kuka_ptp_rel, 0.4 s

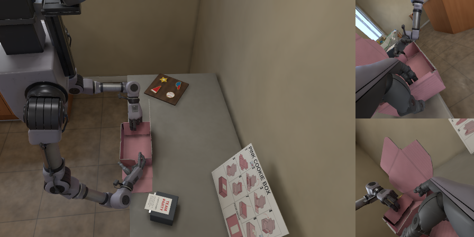R joints -13 7 55 -64 75 118, 288 -103 75, -15 98 -14, 97 17 15, 96, tips 15 -12 123, 26 105 125, 5 106 126, -11 40 66, -27 38 60. L joints -4 12 84 -126 87 78, 333 139 58, 1 -9 -100, 10 99 -9, 43, tips 15 -19 124, 23 -77 126, 5 -76 125, -11 -40 66, -27 -37 59. Torso joints 579. Base. Camera 266 -819 1252, 22 61 -76, 97 -24 8

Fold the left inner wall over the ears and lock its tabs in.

R: SET_middle({middle_x 0.0, middle_y 1.0, middle_z -1.3})
L: PTP_REL {A1 -3.22, A2 -1.96, A3 6.26, A4 -7.78, A5 -3.43, A6 -0.06}
L: GRIP(44.1)
